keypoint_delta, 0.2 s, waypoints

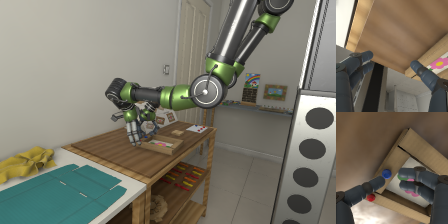R -92 363 1004, 5 100 1, 97 -5 25, 21, tips 0 -19 129, 12 18 131, -12 19 131. L -113 301 788, 31 95 -1, 4 0 100, 66, tips 0 42 146, 12 -41 147, -12 -41 147. Base. Camera 1195, 1 22 98, 100 -6 0

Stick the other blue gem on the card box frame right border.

R505505502497499499505499501t500501500i500500500m500500500 L500500500501500505500500496t500500500i500499500m500500500 B500500500
